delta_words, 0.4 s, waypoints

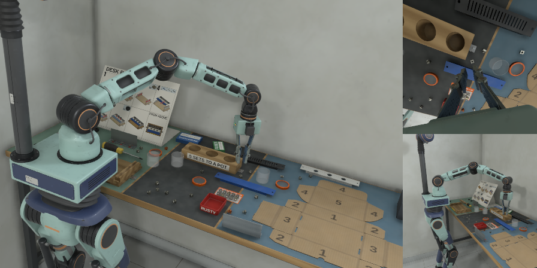R 245 865 1517, 0 100 -1, 98 1 19, 18. Base. Camera 962, 4 45 89, 100 -9 0

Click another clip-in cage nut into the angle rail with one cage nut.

R right 6 down 62 away 11 ccw 2 close 1 B500500500
